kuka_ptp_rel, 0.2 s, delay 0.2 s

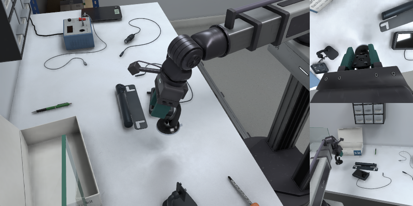R joints -18 68 68 -10 -72 29, 623 155 171, 34 -5 -94, -16 -99 0, 35. Torso joints 623. Camera 767 732 709, -17 -73 -66, -97 23 0

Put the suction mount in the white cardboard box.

PTP_REL {A1 1.22, A2 22.2, A3 22.2, A4 0.34, A5 0.24, A6 -1.26}
GRIP(0.5)
